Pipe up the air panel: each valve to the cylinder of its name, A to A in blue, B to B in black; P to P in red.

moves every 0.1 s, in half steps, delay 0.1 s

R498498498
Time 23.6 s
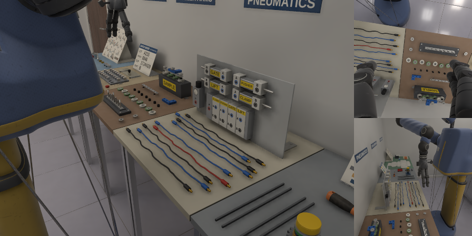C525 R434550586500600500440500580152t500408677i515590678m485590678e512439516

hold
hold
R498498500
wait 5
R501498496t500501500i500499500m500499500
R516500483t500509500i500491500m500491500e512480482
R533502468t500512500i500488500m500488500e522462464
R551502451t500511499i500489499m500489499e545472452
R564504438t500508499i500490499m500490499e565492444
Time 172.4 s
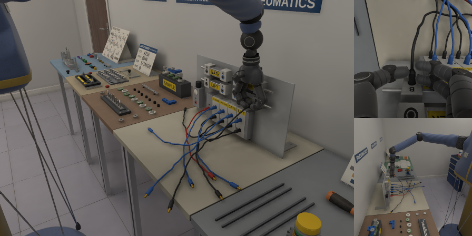C525 R568610502507600503452500588015t500479658i515516659m485519660e500482419

R489478494t500497500i500505500m500503500e498490498
R484466489500502500500
R469462473502512502500t500501499i500499500
R454464458501522506500
R446474446502530509500
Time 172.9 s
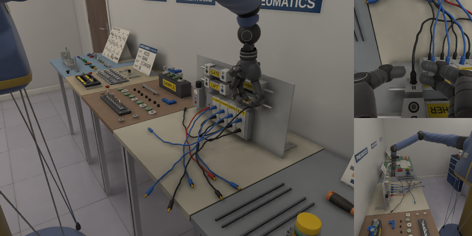C525 R563603497506600504458499591026t500475659i515524660m485524660e499479414

R442482445502534509500
R442490443504536509500e474506436
R442492443504538509500
R443490441504536509500
R443490441504536509500
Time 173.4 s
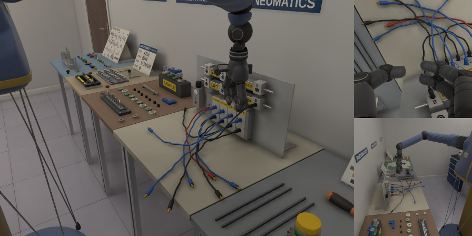C525 R548600482501600506490494599026t500475658i515523660m485524660e491480394

R445484440507536507500
R445478440507536507500
R445474438507536507500
R451468443507534507500
R452464443509536506500
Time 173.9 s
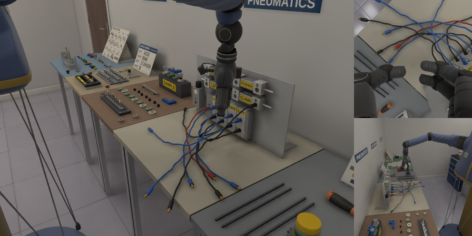C525 R534595466498599513524488596026t500475658i515523660m485524660e478485371

R454458444509536506500
R453456441507536506500
R455454442507536504500
R455458442509536504500
R451466441509536504500
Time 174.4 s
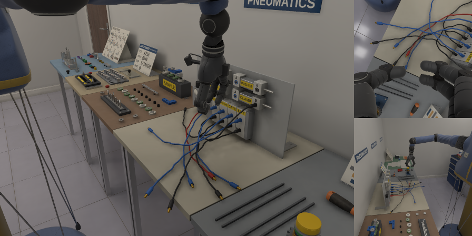C525 R522584450501598521556482581026t500475658i515523660m485524660e458490350

R447484442510534502500e411540437
R442502443508534502500e401544435
R441526449510538500500e396538438
R444544454510538500500e403526447
R450556463508536500500
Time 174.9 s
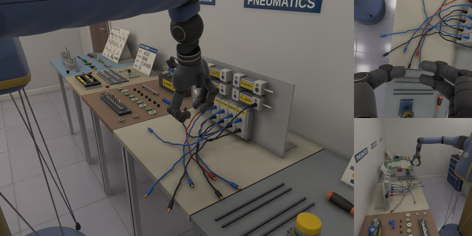C525 R508585435508596528579476556026t500475658i515523660m485524660e433499332

R455564472509536498500
R456568477511536498500
R458568477509534496500e418524471
R456568475509536496500e415532474
R456566477509536494500e413528476
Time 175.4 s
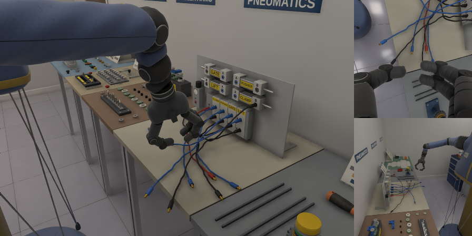C525 R497604428520593531593472525026t500475658i515523660m485524660e412504323

R456568477509536494500e416528481
R458570477507536493500e420530483
R461572480507536493500e427534489
R467574483506536493500e435538491
R476580487506532493500e449544498
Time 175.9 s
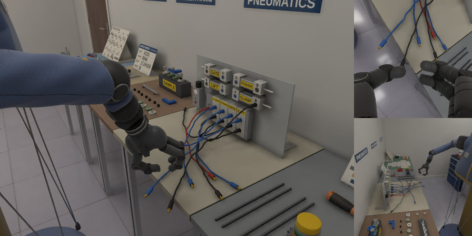C525 R487623421535589528594466490026t500475658i515523660m485524660e392512318

R485582493504524493500e469546504
R498566500503514496500e493538507
R505546503
R509536506e536494505
R509534506e580446506
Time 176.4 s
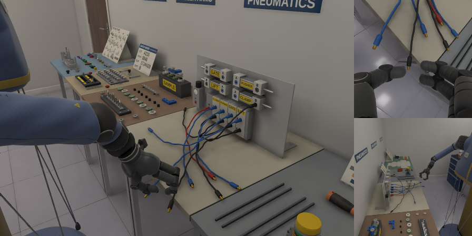C525 R485641420542587524590464474026t500475658i515523660m485524660e386522319

R511530508e612416511
R510524510e614420519
R508522512e599440524
R505516507e567464520
hold
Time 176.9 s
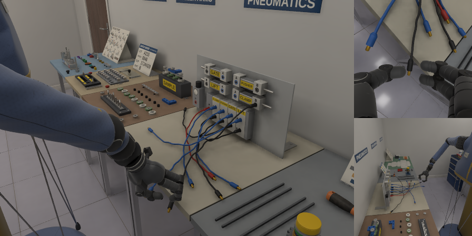C525 R488649422542588524590464475026t500475658i515523660m485524660e412504323

hold
hold
hold
R501506513488502500500
R503516523475504501500e616484552
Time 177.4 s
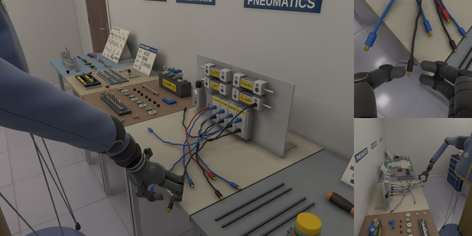C525 R488650422542588523590463475026t500475658i515523660m485524660e415503324

R509524526473504503500e642478572
R514530523477504501500e635482577
R513530515486502499500
R507526507
R502512502
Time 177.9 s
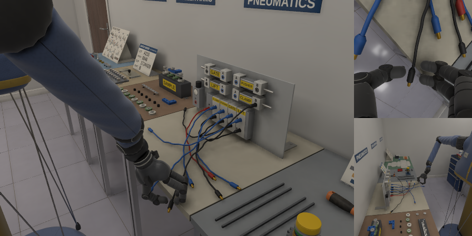C525 R492658427542590506589460480026t500475658i515523660m485524660e446499340

hold
hold
hold
hold
hold
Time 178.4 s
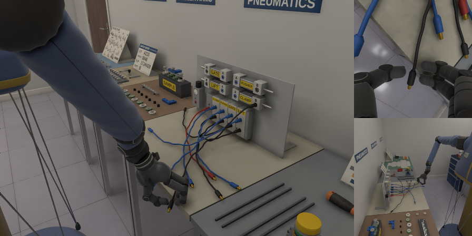C525 R492659427542590506589460480026t500475658i515523660m485524660e449499343

R498500502t500505500i500495500m500495500
hold
hold
Rt500503500i500495500m500496500
R496500499500500502500t500503500i500495500m500496500
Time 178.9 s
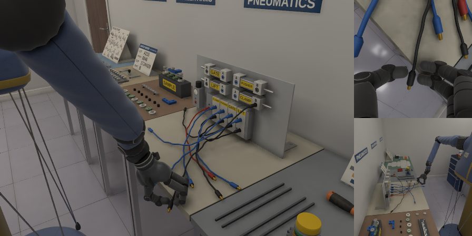C525 R492659427543590506589459480018t500480658i515522660m485519660e449499343

Rt500503500i500495500m500496500
Rt500503500i500495500m500496500
Rt500503500i500494500m500495500
Rt500498500m500501500
Rt500500499i500498499m500499499
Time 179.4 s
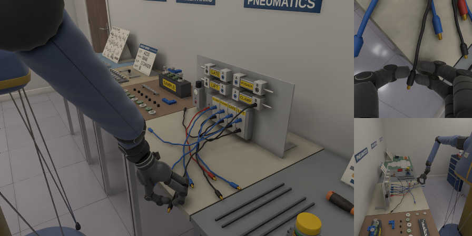C525 R492658427542591506589460480012t500483659i515521661m485514660e449499342

Rt500504497i500496498m500497498
Rt500507496i500494497m500494497
Rt500507496i500493497m500493497
hold
Rt500506497
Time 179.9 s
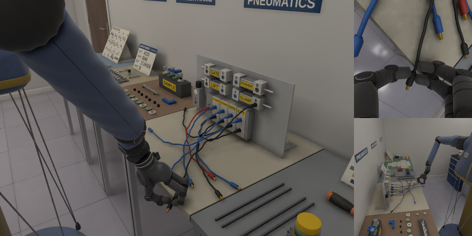C525 R492659427542591506589460480008t500485657i515517658m485514660e449499343

Ri500495499
hold
R496496501m500493497
R496484501
R497466504e479492481
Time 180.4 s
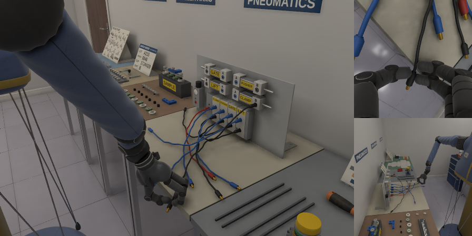C525 R492658427542591506589460480007t500485657i515516658m485514660e449499342

R500446510500494500500e472486478
R502434521500486502500e470482476
R508428532497474505500e470488479
R513424546494464507500
R515434554495464505500
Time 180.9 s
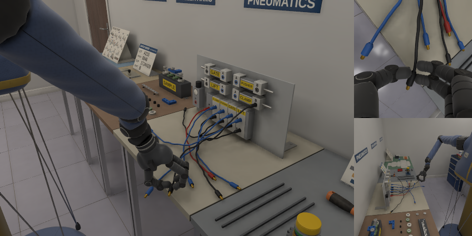C525 R493643432538592510592462493007t500486657i515516658m485514660e441496337

R516444562497464505500
R515448564494462507500
R515450564493462507500
R515452564494464507500
R513452566495464505500
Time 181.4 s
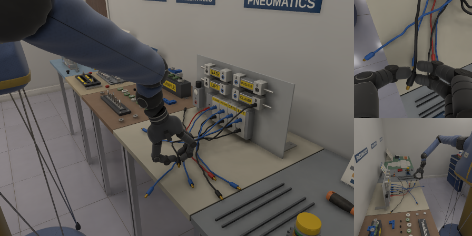C525 R498630449528594518591468527007t500486657i515515658m485514660e447496340

R513456568493464505500
R512460570491464504500
R513464574493464503500
R511468576493462503500e563490560
R509472575491462502500e566486565
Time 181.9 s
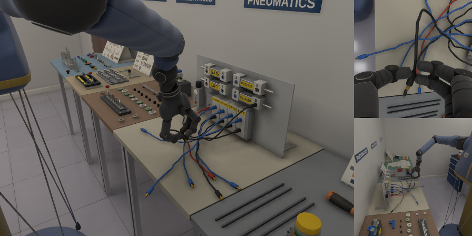C525 R502619468517596520577474558007t500486657i515515658m485514660e461496352

R511472578491464502500
R507478577491464502500
R507480577492464500500
R507480577492464500500
R506478579492464500500
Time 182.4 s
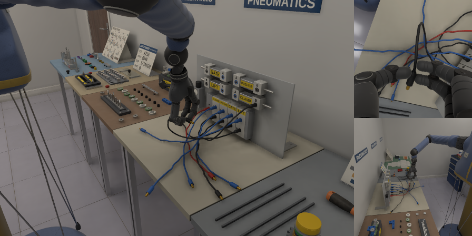C525 R505614489509598517552481583007t500486656i515516659m485514660e479493373

R506480579492464498500
R506480579493462496500e546484585
R506480579493462496500e543482588
R507480577492464498500e539482588
R505480577493464496500
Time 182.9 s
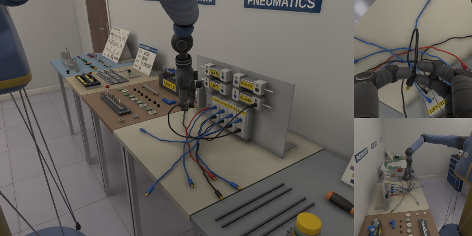C525 R507610510505599512520487597007t500486656i515516659m485514660e493489397

R505478577493464496500
R505482577493464496500
R506480579495464495500
R505480577495464493500e518482581
R505480577495462493500e516480583
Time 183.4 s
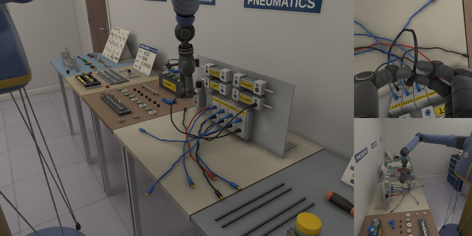C525 R510605531505600507486493599007t500486656i515516659m485514660e501485421

R507480577495464493500e513486586
R509484577495466493500e511490586
R511496578495470495500e508492581
R516502579497476495500
R522514572
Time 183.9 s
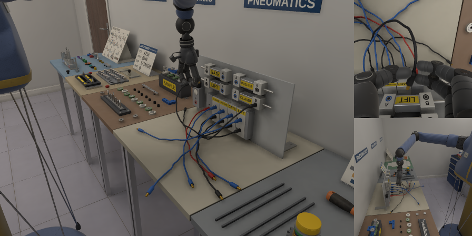C525 R513603552508600505455500589007t500486656i515516659m485514660e504479445

R524520560500496498500
R520526541
R515522526
R508512512
hold
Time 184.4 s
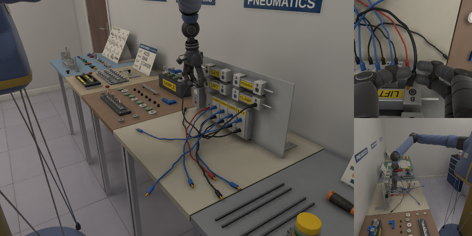C525 R520609564509600504452500588006t500486656i515516659m485514660e505483460

hold
hold
R480494490
R462492478502498500500e501498478
R443490470500490500500e501494465
